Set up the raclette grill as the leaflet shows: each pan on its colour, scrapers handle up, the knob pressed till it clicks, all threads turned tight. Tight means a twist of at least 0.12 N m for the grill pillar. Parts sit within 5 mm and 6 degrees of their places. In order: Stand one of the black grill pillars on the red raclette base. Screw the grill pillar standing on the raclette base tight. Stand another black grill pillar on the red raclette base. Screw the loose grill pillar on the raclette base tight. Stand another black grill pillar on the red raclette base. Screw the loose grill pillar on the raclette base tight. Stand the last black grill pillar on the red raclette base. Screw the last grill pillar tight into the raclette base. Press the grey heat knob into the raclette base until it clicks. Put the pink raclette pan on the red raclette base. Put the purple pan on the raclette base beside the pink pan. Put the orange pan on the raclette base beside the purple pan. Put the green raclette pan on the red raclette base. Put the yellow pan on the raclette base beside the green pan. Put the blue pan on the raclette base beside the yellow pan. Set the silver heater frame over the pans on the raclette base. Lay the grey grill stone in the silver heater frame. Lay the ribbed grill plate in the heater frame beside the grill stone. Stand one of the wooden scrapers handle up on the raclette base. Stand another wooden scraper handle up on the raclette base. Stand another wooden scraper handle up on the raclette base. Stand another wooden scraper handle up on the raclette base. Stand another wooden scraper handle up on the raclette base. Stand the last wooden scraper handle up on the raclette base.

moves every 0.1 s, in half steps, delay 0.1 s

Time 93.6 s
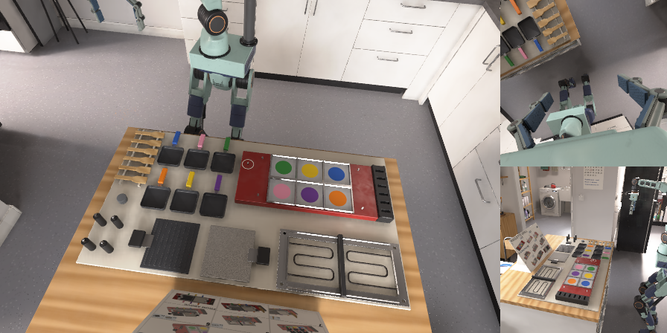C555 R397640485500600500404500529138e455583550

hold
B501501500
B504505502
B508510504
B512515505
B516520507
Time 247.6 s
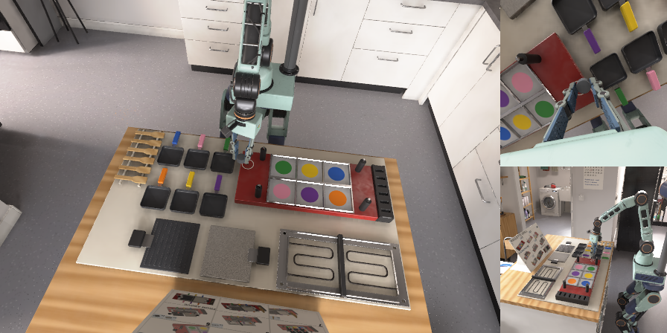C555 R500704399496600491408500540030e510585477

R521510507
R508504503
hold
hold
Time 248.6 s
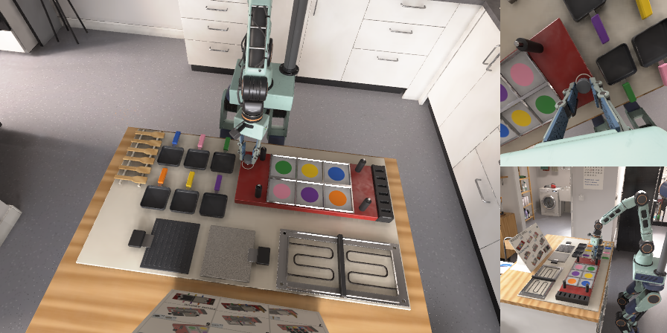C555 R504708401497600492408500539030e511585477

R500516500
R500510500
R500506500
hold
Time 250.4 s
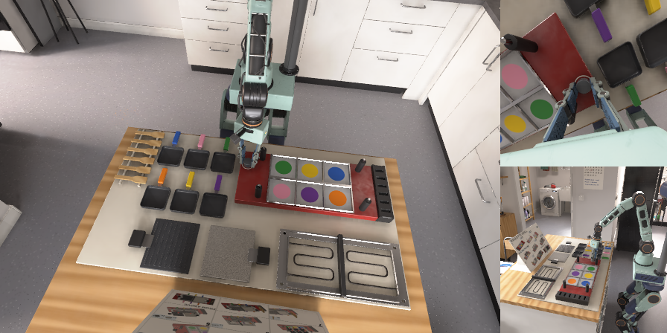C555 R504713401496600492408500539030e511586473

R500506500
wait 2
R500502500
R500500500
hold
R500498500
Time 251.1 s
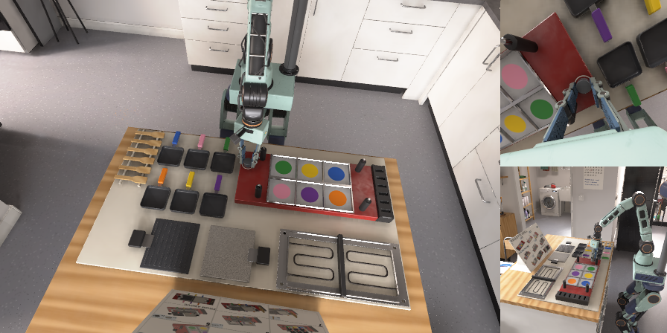C555 R504713401496600492408500539030e511586473

hold
hold
R500498500500500500517
hold
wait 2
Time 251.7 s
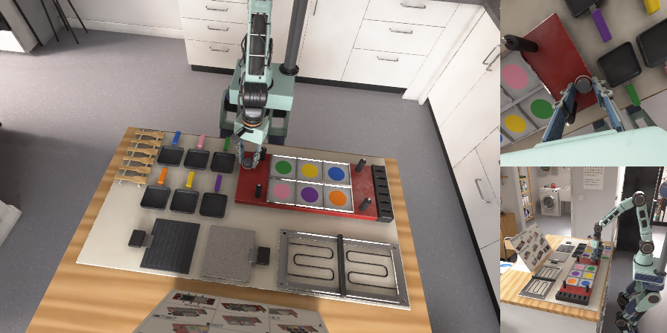C555 R504713401496600492408500539040e511586473

hold
hold
R500496500
R500490500
R497478501500502500500
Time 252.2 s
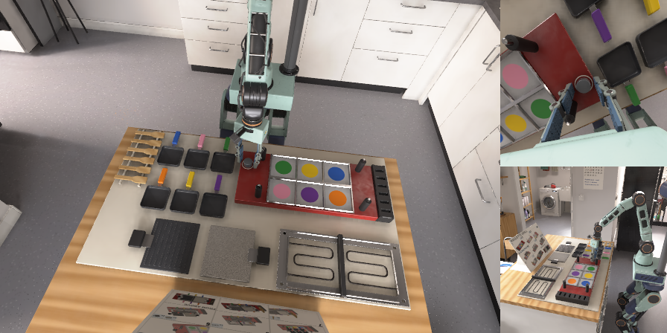C555 R504712401496600492408500539048e511586473

R494466504500510500500
R487460508500524500500
R476462513503540499500
R468468519503556499492
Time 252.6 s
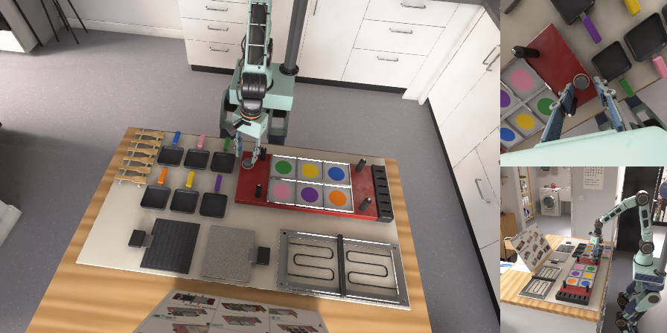C555 R502704402495600493414500551048e512584478

R462476523503570499500
R459482526503578499500
R457486525501580498500
R455490525501578498500
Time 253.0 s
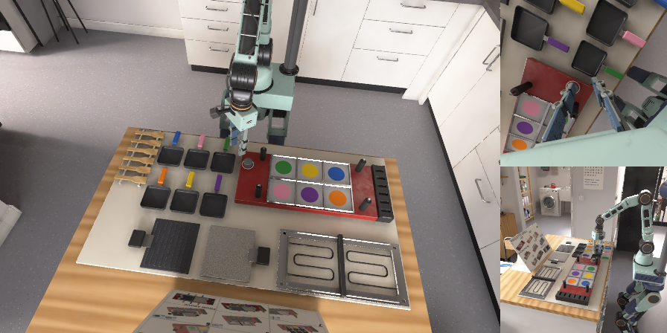C555 R494699407494600497452500588040e511583483

R457494527503578499500
R457498525501580498500
R457500525501578498500
R457504527501578498500
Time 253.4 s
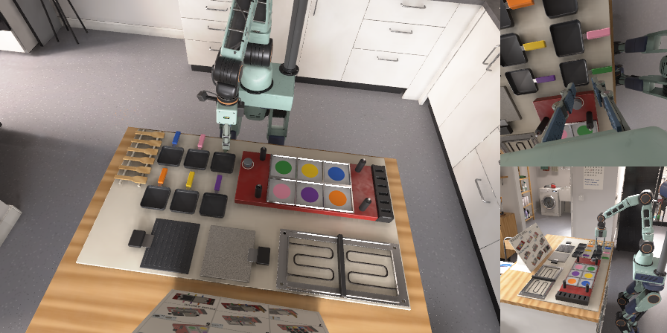C555 R484698413495600500511500599040e510583485

R457508525500578500500
R457512525498578499500
R457514525498578499500
R457518527498580499500
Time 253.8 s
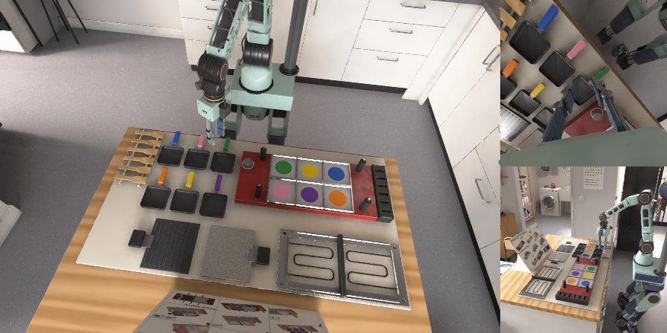C555 R475700419497600502566500576040e509583485

R459522526498578499500
R457524525498578499500
R457526525498576499500
R462528523498568499500
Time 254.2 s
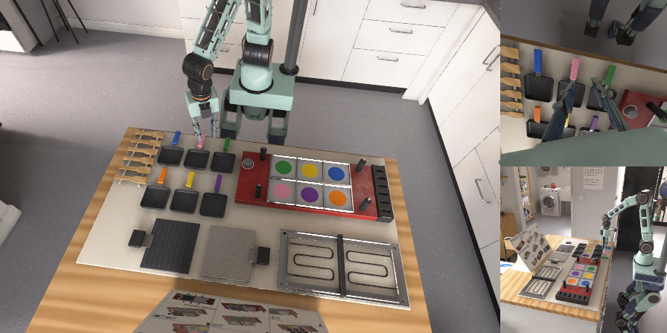C555 R465705425500600501597500525040e507583483

R470526519499554502500
R479522512499538502500
R490514505499520502500
R495508502500508500500
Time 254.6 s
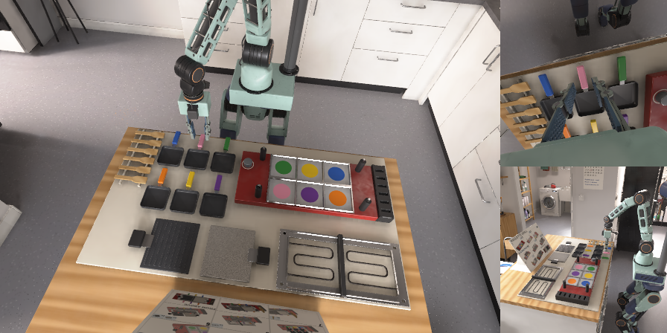C555 R459710428500600500599500489040e505584479

hold
hold
hold
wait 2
R502506501
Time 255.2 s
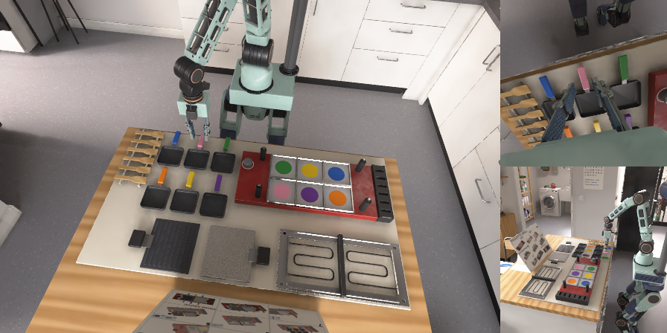C555 R459711428500600500599500487040e504585479

R503514503
R503524503
R502530501
R502532501
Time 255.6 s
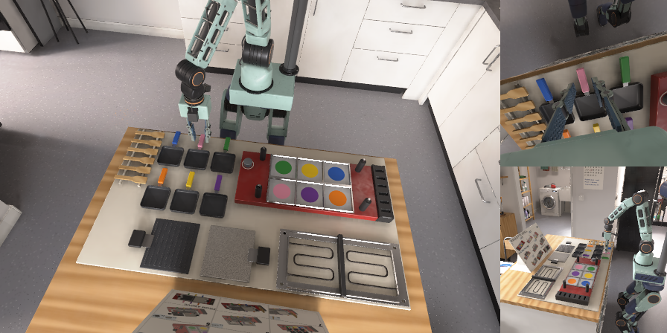C555 R460714429500600500599500487040e504585477

R500526500
R499520502
R499512502
R500506500
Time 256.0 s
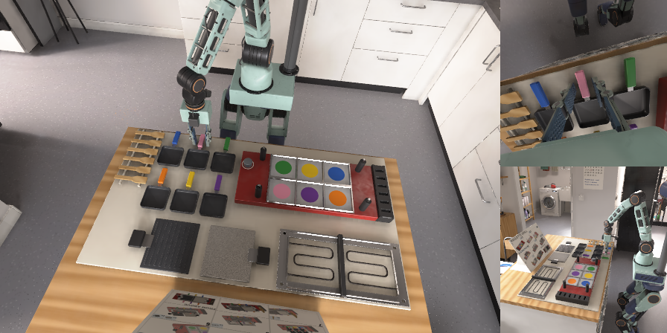C555 R460720429500600501599500487040e502587473

hold
hold
R500500500500502500469
hold
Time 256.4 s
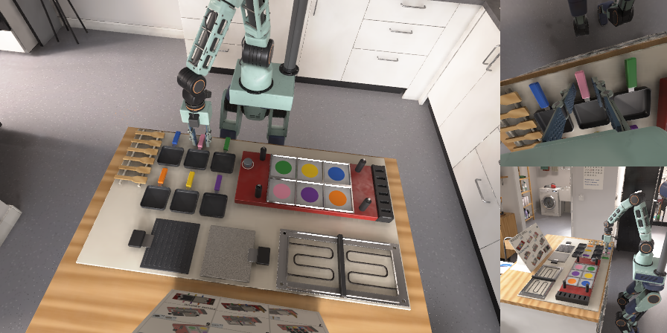C555 R460720429500600500599500487040e502587472

R500500500500500500500
hold
hold
hold
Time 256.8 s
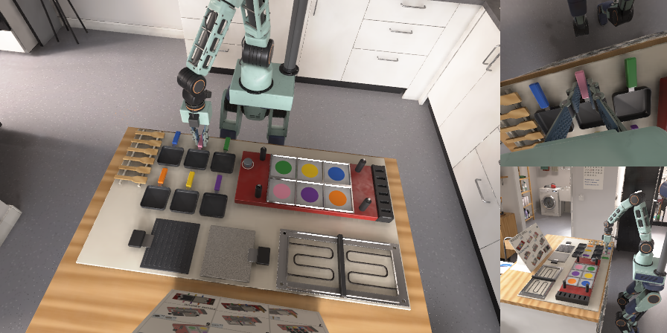C555 R460720429500600500599500486017e502587472

hold
hold
R500490500
R501480498500498500500
R506466494500492500500
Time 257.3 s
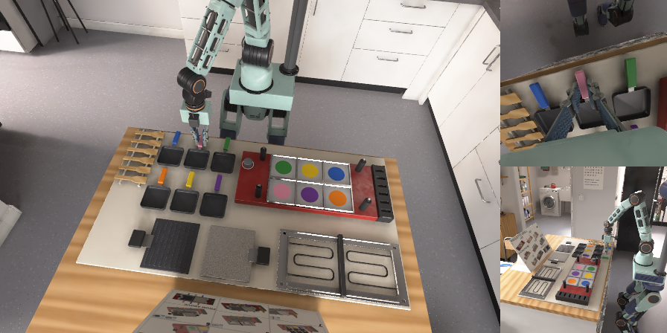C555 R460720429500600501599500486016e502587473

R513452488500484500500
R526440473500468500500
R540432457500450500500
R551434444500436500500
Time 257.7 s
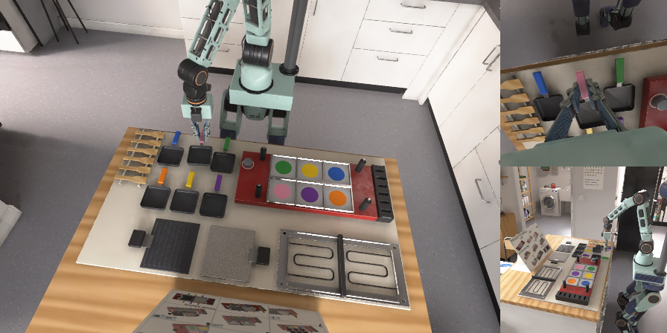C555 R463710426500600500600500500016e505584479

R558436437501426498500
R563442435501422498500
R563450435500422500500
R563456435498422499500
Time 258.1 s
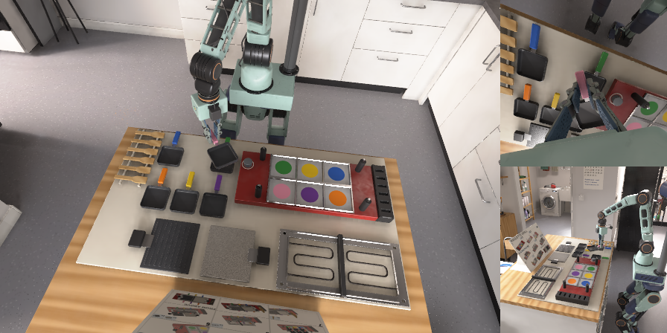C555 R475695412499600501585500552016e509584482

R561462434499422497500
R562470432501420498500
R562476432500422500500
R563484435498422499500
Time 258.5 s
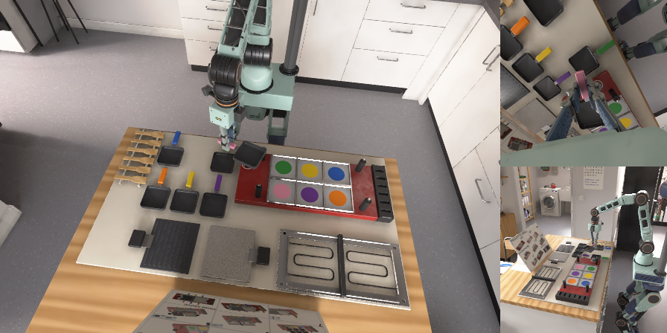C555 R489687398499600501540500592016e510585476

R562490437499422497500
R561496434499422497500
R561502434499422497500
R563510433498422499500
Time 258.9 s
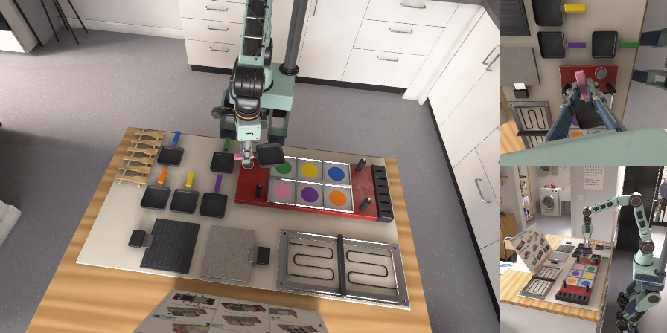C555 R503684383499600501481499598016e511588466

R563516433498420499500
R562524432498420499500
R561528434499422497500
R560536438499426497500
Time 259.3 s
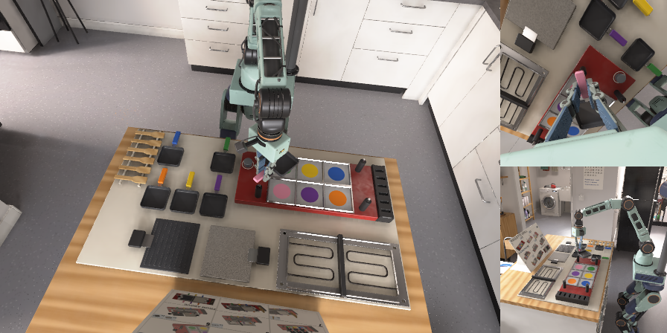C555 R517688368499600500428499569016e513595453

R554542442498430499500
R544546454498444499500
R531548466498460499500
R517546481498476499500
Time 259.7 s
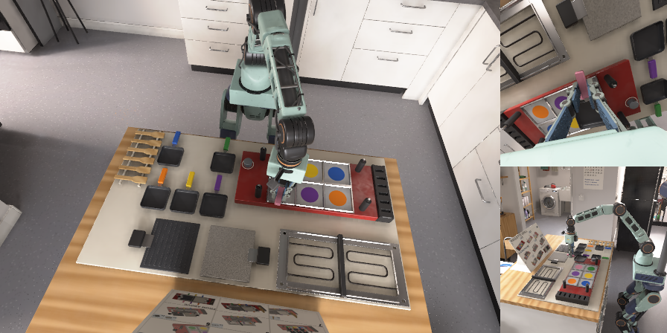C555 R527695357499600501404499529016e514605440

R506540494
R503528499500498500500
R499518502
R498508499
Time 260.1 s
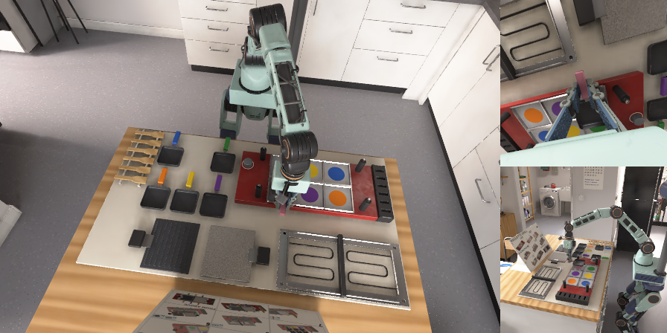C555 R531705353499600500401499514016e515609435

hold
hold
hold
hold
R500504500501500498500
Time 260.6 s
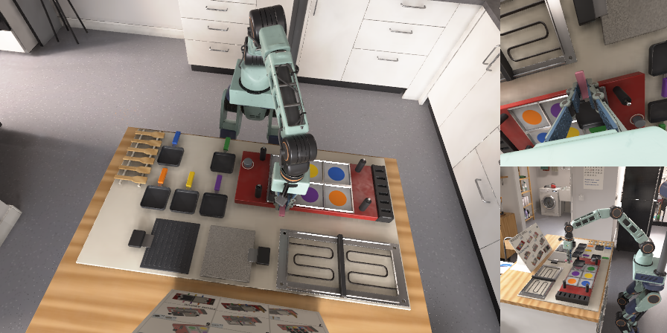C555 R530706353499600500401499514016e515610435

R500512500
R498518499
R498520499501500498500
R500518500
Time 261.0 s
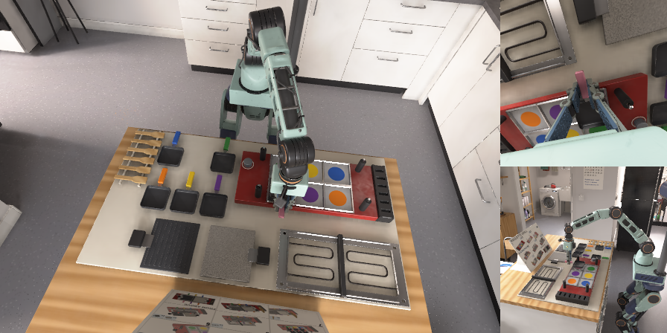C555 R530709353500600500401500514016e515610434

R500516500
R500512500
R500508500502502501517
Re493504495
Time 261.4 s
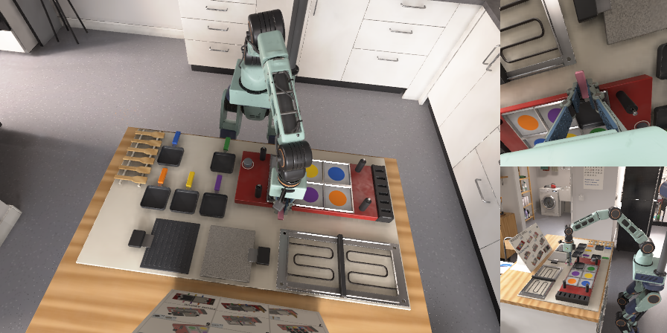C555 R530713353501600501401501514016e514612433

R500500500500500500500
hold
R500500500
hold
hold
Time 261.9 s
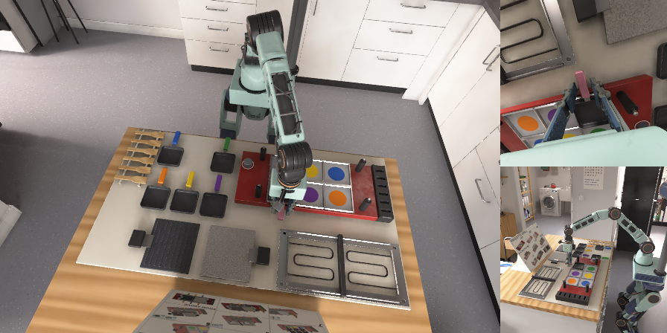C555 R530713353501600501401500514034e513612433

hold
R499492502
R497484503
R487468506
R475452512
